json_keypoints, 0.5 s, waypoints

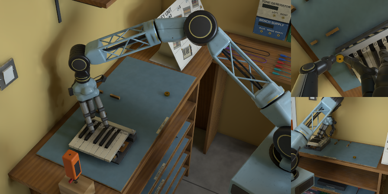R 834 285 86, 0 0 -100, -95 31 0, 19, tips 0 -21 175, 30 114 166, 0 21 178, -30 108 170. Camera -124 1021 1223, 49 -57 -67, -76 -65 0
{"arm": {"points": [834.2, 285.3, 205.6, 852.6, 279.3, 85.6, 815.4, 291.2, 85.6], "thumb": [0.0, -21.1, 175.0], "index": [30.3, 113.7, 165.5], "middle": [0.0, 21.3, 177.8], "ring": [-30.3, 108.0, 170.2]}}

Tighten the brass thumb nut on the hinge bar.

{"arm": {"points": [834.0, 283.6, 206.3, 837.6, 272.2, 86.3, 830.0, 295.4, 86.4], "thumb": [0.0, -15.7, 173.0], "index": [30.3, 98.4, 174.8], "middle": [0.0, 9.8, 173.9], "ring": [-30.3, 108.1, 170.0]}}
